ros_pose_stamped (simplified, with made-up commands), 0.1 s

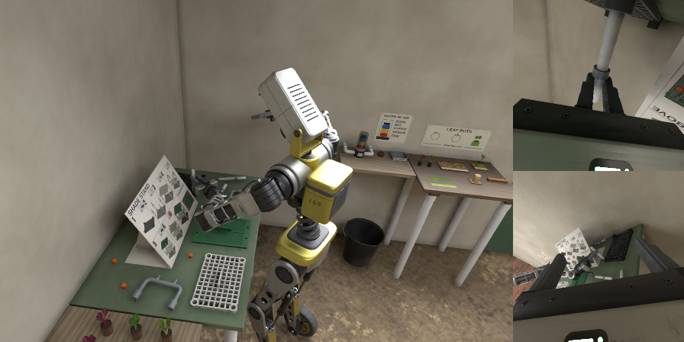R 556 -435 319, 51 85 -11, 73 -50 -47, 110. L 612 0 114, 98 -20 4, 20 98 0, 14. Base. Camera -401 961 1073, 46 -70 -55, -81 -59 6
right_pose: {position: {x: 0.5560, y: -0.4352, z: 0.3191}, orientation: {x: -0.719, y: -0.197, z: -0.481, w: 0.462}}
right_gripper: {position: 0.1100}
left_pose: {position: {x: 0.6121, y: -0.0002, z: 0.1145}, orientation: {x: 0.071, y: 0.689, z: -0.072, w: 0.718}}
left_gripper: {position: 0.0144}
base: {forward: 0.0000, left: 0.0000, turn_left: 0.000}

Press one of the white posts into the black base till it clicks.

right_pose: {position: {x: 0.5585, y: -0.4355, z: 0.3173}, orientation: {x: -0.719, y: -0.196, z: -0.480, w: 0.462}}
left_pose: {position: {x: 0.6103, y: 0.0029, z: 0.0900}, orientation: {x: 0.074, y: 0.702, z: -0.068, w: 0.705}}
left_gripper: {position: 0.0003}
base: {forward: 0.0000, left: 0.0001, turn_left: 0.000}
